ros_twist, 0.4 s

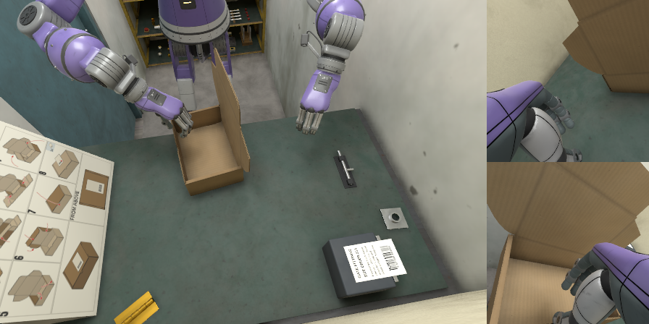R 484 -39 983, 2 4 -100, 30 95 4, 32, tips 15 23 124, 21 70 125, 4 71 125, -12 71 122. L 533 310 1016, 4 -3 -100, -87 50 -5, 30, tips 15 -25 124, 21 -69 125, 4 -70 126, -12 -70 121. Base. Camera 979 122 1557, -53 2 -85, 8 100 -3

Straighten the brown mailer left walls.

right_twist: {linear: {x: -0.097, y: 0.026, z: 0.002}, angular: {x: 0.00, y: 0.01, z: -1.02}}
right_gripper: {position: 0.032}
right_thumb: {thumb_x: 0.000, thumb_y: 0.000, thumb_z: 0.000}
right_index: {index_x: 0.000, index_y: 0.000, index_z: 0.000}
right_middle: {middle_x: 0.000, middle_y: 0.000, middle_z: 0.000}
right_ring: {ring_x: 0.000, ring_y: 0.000, ring_z: 0.000}
left_twist: {linear: {x: 0.000, y: 0.000, z: 0.000}, angular: {x: 0.00, y: 0.00, z: 0.00}}
left_gripper: {position: 0.029}
left_thumb: {thumb_x: 0.000, thumb_y: 0.000, thumb_z: 0.000}
left_index: {index_x: 0.000, index_y: 0.000, index_z: 0.000}
left_middle: {middle_x: 0.000, middle_y: 0.000, middle_z: 0.000}
left_ring: {ring_x: 0.000, ring_y: 0.000, ring_z: 0.000}
cmd_vel: {linear: {x: 0.000, y: 0.000}, angular: {z: 0.000}}
